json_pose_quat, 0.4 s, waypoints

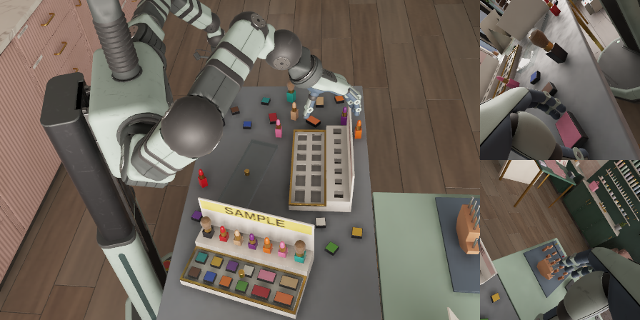R 462 -187 449, 0 0 -100, 100 0 0, 81, tips 13 -10 103, 18 89 104, 3 90 105, -11 90 102. L 292 480 17, 0 1 -100, -13 99 1, 53, tips 13 -6 105, 20 -72 105, 5 -72 105, -8 -34 56. Base. Camera 217 -915 1120, 4 69 -72, 98 -17 -10
{"right": {"position": [0.462, -0.187, 0.449], "rotation": [0.001, -0.707, -0.707, 0.001], "gripper": 0.081, "thumb": [0.013, -0.010, 0.103], "index": [0.018, 0.089, 0.104], "middle": [0.003, 0.090, 0.105], "ring": [-0.011, 0.090, 0.102]}, "left": {"position": [0.292, 0.480, 0.017], "rotation": [0.000, 0.068, -0.998, -0.003], "gripper": 0.053, "thumb": [0.013, -0.006, 0.105], "index": [0.020, -0.072, 0.105], "middle": [0.005, -0.072, 0.105], "ring": [-0.008, -0.034, 0.056]}, "base": [0.000, 0.000, 0.000]}

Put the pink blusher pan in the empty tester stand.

{"right": {"rotation": [0.000, -0.707, -0.707, 0.000]}, "left": {"position": [0.293, 0.479, 0.017], "gripper": 0.043, "thumb": [0.013, -0.011, 0.105], "index": [0.020, -0.066, 0.105], "middle": [0.005, -0.067, 0.105], "ring": [-0.009, -0.034, 0.056]}}
